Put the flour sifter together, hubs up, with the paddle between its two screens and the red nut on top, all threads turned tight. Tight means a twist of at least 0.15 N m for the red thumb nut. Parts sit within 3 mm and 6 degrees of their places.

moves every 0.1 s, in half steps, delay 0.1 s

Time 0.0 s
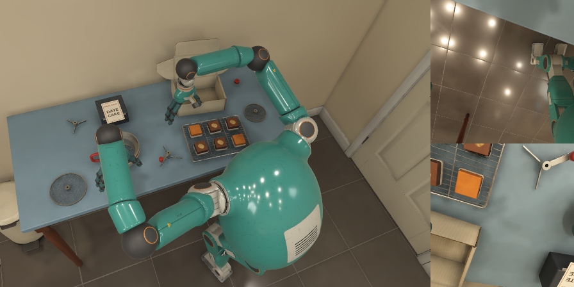C558 R501771451499600500422500437126t500425646i512574647m488574647e566725484 L451766375500600500578500562126t500575645i512426647m488426647e479723307

hold
R500494500e495508503 L500494500e504490499
R500480498e489514506 L502480498e513472498
R503462496502500502500e487508504 L502464498502500502500e515454497
R502448498e490496498 L502450498e511446496
R502438498e492484490 L500440498e507446495
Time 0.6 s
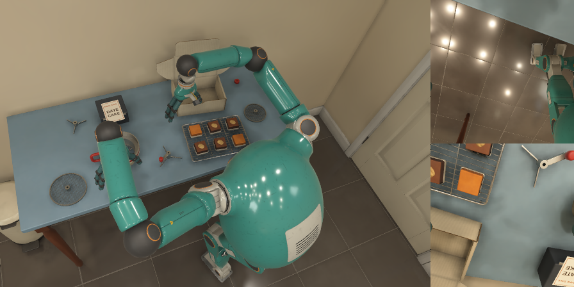C558 R501764451498600501423500437126t500425646i512574647m488574647e565727485 L451760375499600501578500562126t500575645i512426647m488426647e481718307

R500448498502500500500e494480487 L500450498502500500500e501454496
R500458498e499474486 L500458498e497460493
R500462500e503472486 L500462498e493464493
R500462500e505474483 L500460500e489466494
R500462500e506474481 L502462500e483470495
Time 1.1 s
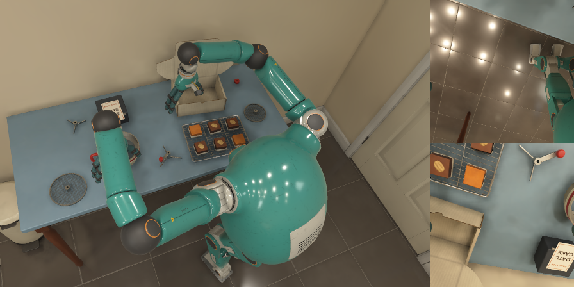C558 R501751450498600502423500437126t500425646i512574647m488574647e564721482 L452747374499600502578500562126t500575645i512426647m488426647e481705306

R500464500e506476477 L500466500e476480496
R500474502e507484473 L498472502e482478499
R497490504498500498500e507494471 L495486503498500498500e507448505
R495506505496500497500e499512482 L495502505496500497500e514454513
R497512504e495518495 L497510506
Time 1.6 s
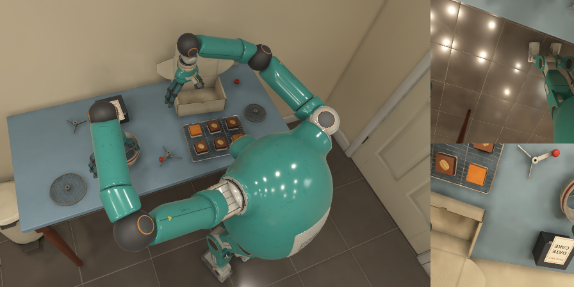C558 R501743451499600501423500437126t500425646i512574647m488574647e566715475 L451738374499600502578500562126t500575645i512426647m488426647e479696305

hold
L498496502
hold
R504498499500500500500t500504500i500496500m500496500
R517510509t500512500i500488500m500488500e519498518
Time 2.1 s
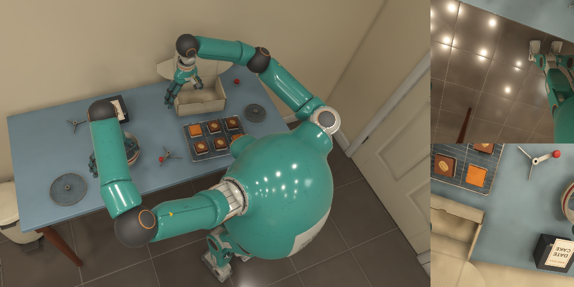C558 R501745451500600500423500437126t500425646i512574647m488574647e565718474 L451740375500600500578500562126t500575645i512426647m488426647e479693307

R533522520e538498537
R553536532t500510499i500489499m500489499e561494554 L500498500
R568548541t500507499i500489499m500489499e580488561
R575550544t500506500i500489500m500489500e591484559
R577554545t500506500i500488500m500488500e588502555
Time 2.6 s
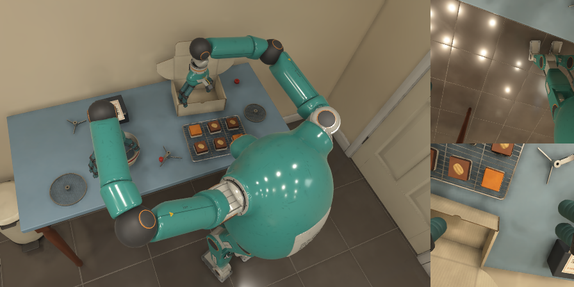C558 R513754459499600501422500437098t500441645i512556646m488556646e577717485 L451740375500600500578500562126t500575645i512426647m488426647e480693307

R579556547t500506500i500487500m500487500e584522550
R579556547t500508500i500488500m500488500e586532544
R577556546t500508500i500488500m500488500e585532538
R577556546t500509500i500488500m500488500e586530532
R577556545t500509500i500488500m500488500
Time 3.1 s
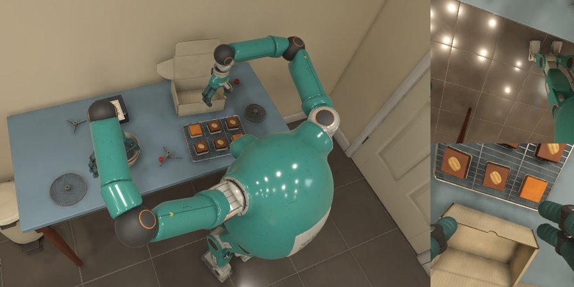C558 R532769470499600500423500437073t500450646i512540647m488540647e601722498 L451740375500600501578500562126t500575645i512426647m488426647e480693307

R577554546t500509500i500488500m500488500
R577554546t500509500i500495500m500495500
R579556547t500512500i500495500m500495500
R579556545t500512500i500497500m500497500
R577556545t500512500
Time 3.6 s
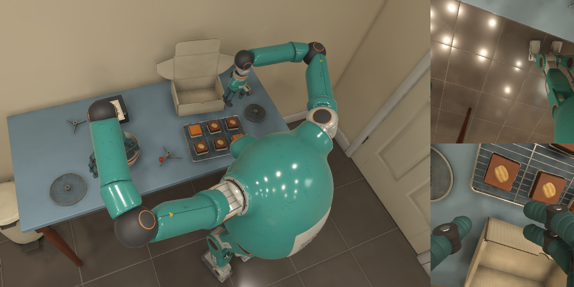C558 R556786484499600500422500437044t500465646i512526647m488526647e626729502 L451740375500600500578500562126t500575645i512426647m488426647e479694307

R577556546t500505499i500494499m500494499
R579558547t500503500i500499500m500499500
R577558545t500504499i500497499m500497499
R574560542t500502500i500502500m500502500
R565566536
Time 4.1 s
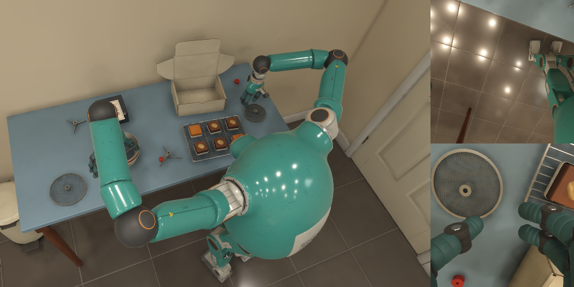C558 R577802496500600500422500437030t500475645i512522646m488522646e649733498 L451740375500600500578500562126t500575645i512426647m488426647e479694307

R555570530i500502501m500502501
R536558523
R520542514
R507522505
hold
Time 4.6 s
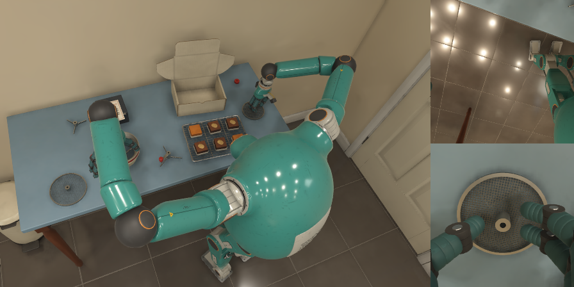C558 R588817502500600500422500437032t500475645i512524647m488524647e659736495 L451740375500600500578500562126t500575645i512426647m488426647e479694307

hold
hold
R492488513498496500500
R483480525498494500500
R477486535500492500500
